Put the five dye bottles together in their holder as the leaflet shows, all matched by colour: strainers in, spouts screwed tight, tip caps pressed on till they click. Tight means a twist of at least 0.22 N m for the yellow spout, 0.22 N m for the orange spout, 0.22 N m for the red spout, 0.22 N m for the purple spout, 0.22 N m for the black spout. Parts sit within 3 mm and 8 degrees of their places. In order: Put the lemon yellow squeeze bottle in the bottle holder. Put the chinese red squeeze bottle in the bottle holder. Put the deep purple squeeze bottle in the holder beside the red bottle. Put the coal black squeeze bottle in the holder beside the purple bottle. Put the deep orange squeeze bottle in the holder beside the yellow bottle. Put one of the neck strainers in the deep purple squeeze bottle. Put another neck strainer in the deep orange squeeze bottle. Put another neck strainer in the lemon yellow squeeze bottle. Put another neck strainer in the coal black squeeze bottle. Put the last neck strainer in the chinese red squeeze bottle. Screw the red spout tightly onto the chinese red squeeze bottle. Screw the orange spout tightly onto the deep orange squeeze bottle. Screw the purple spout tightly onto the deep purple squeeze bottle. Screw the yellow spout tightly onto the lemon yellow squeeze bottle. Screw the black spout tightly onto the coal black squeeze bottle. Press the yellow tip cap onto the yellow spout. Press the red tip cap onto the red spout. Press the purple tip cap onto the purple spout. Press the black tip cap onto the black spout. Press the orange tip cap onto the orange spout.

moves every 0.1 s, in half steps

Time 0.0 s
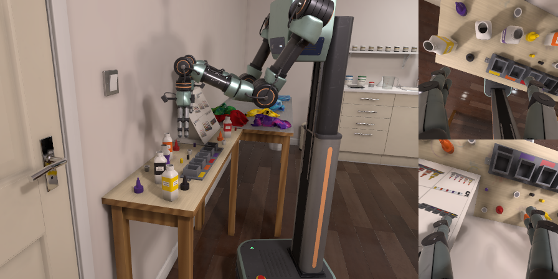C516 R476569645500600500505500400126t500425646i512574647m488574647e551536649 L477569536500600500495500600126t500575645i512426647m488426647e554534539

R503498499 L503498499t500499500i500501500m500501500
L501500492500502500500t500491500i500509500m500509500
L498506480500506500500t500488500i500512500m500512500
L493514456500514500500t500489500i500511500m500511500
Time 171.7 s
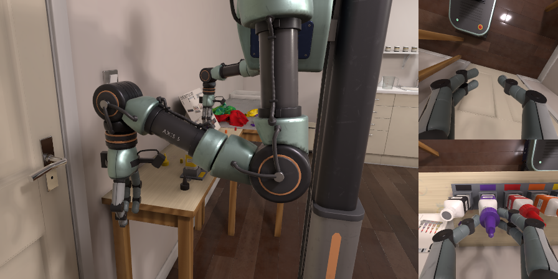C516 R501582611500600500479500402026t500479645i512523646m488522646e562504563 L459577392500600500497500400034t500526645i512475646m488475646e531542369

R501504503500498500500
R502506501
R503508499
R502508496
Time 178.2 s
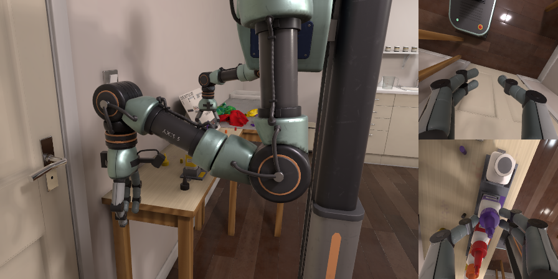C516 R501587611500600500599500516034t500475645i512526646m488526646e559508561 L458577392500600500497500400034t500526645i512475646m488475646e531542369

R502498496500390500500t500498500m500501500
R502498494500390500500t500498500i500501500
R503498497500390500500m500501500
R503496497500388500500
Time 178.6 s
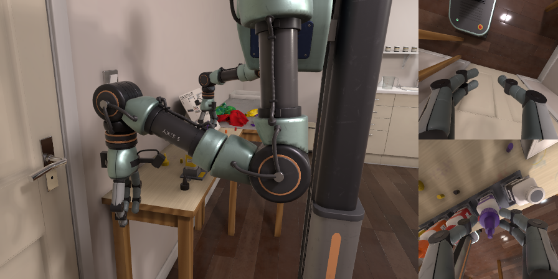C516 R501587611500600500555500584037t500472645i512527646m488527646e559508561 L459577392500600500497500400034t500526645i512475646m488475646e531542369

R503496497500390500500
R503498497500390500500
R502498496500390500500
R502498496500388500500i500500501
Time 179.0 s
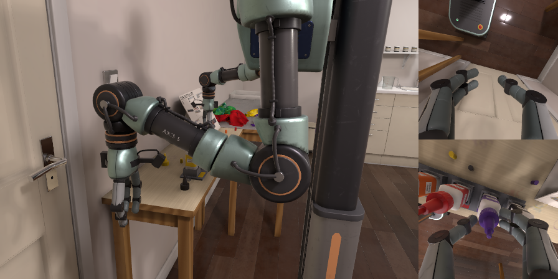C516 R501587611500600500477500597038t500472645i512527646m488527646e560507561 L459577392500600500497500400034t500526645i512475646m488475646e531542369

R503496499500388500500
R503496499500388500500
R503496499500388500500
R503498499500388500500
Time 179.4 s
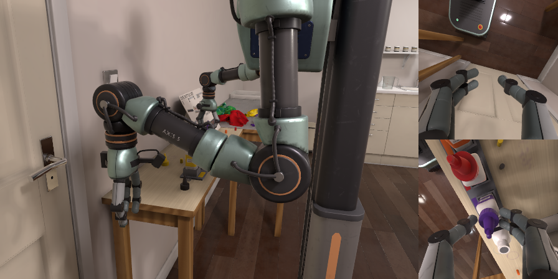C516 R501587611500600500412500547038t500472645i512527647m488527646e560507561 L459577392500600500497500400034t500526645i512475646m488475646e531542369

R503498499500390500500
R501496498500390500500
R500496500500388500500
R502496501501388498500
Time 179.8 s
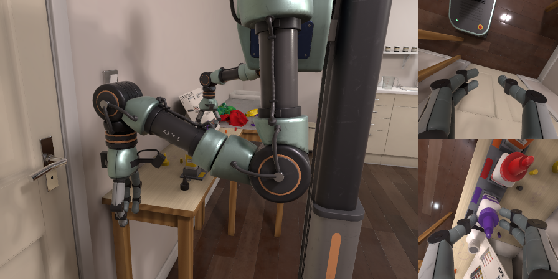C516 R501587612499600500405499468038t500472645i512527647m488527646e560507561 L459577392500600500497500400034t500526645i512475646m488475646e531542369

R501498498501388498500
R501498498500388500500
R501498498500386500500
R501498498500386500500
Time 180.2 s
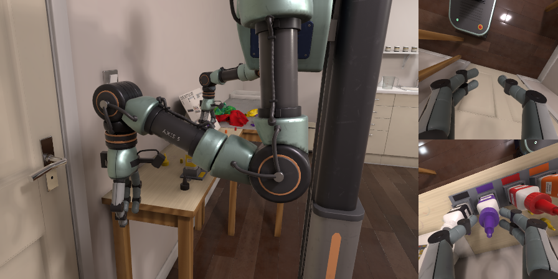C516 R501587612500600500460500408038t500472645i512527647m488527646e559507561 L458577392500600500497500400034t500526645i512475646m488475646e531542369

R499498497500390500500
R499496497500388500500
R499496497500392500500
R501496498500396500500
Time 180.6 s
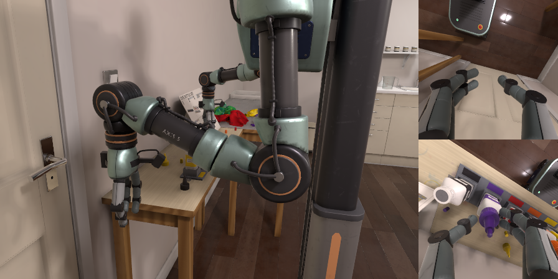C516 R501587612500600500540500408038t500472645i512527647m488527646e559508561 L459577392500600500497500400034t500526645i512475646m488475646e531542369

R501498498502428501500
hold
R502496496500496500500
hold
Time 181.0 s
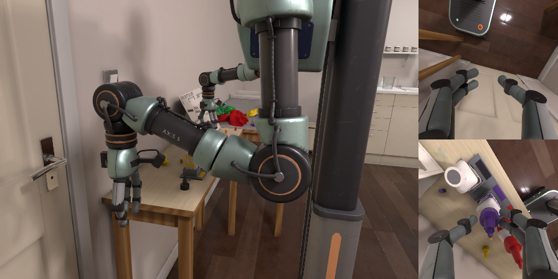C516 R501587612500600500567500425038t500472645i512527647m488527646e559508561 L459577392500600500497500400034t500526645i512475646m488475646e531542369

hold
R503498499500504500500t500502501i500496500m500497501
R503498499500506500500t500504501i500495500m500496501
R502498496500508500500t500504500i500495500m500496500
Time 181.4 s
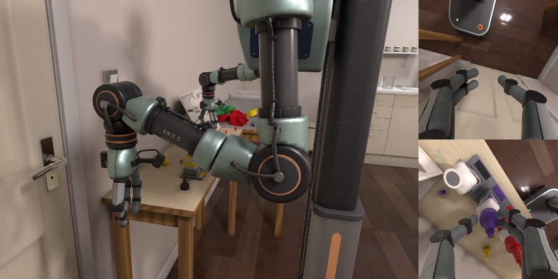C516 R501587612500600500564500423033t500474646i512524647m488525647e559508561 L459577392500600500497500400034t500526645i512475646m488475646e531542369

R502498496500508500500t500506500i500495500m500494500
R501496498500508500500t500506500i500494500m500494500
R501496498502514501500t500501500i500499500m500499500
R503498499502550501500t500512496i500491497m500491497
